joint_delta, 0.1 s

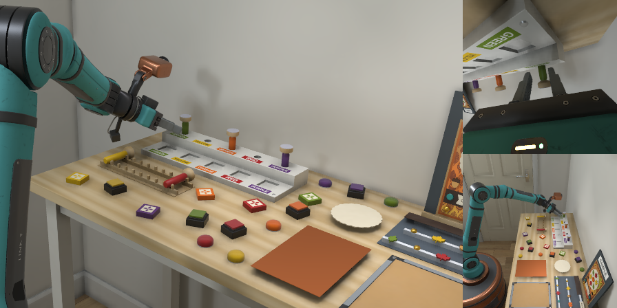R joints -31 18 100 -75 49 101, 863 299 865, 79 -37 -48, 41 91 -4, 33. Base. Camera -275 -630 1380, 78 51 -37, 56 -83 5

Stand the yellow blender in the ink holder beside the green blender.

R509472462806512199500 B500500500
